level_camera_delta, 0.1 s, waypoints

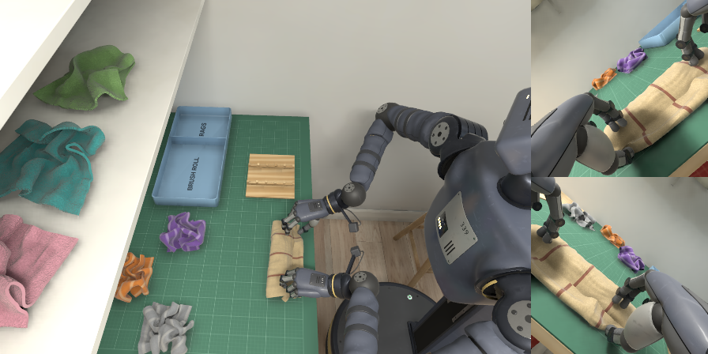R 92 1035 619, -40 91 -7, -90 -41 -15, 32, tips 15 23 124, 23 70 125, 6 71 125, -10 40 66, -21 39 59. L 82 1036 437, -39 91 10, 89 41 -23, 31, tips 15 -25 124, 24 -70 126, 6 -70 125, -10 -41 66, -21 -39 60. Base. Camera 1840, 0 78 63, 100 0 0

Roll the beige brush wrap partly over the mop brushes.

R502502500501500498497t500503500i500498500m500497500r500500500l500500500 L501501500500500498498t500500500i500502500m500502500r500500500l500500500 B500500499
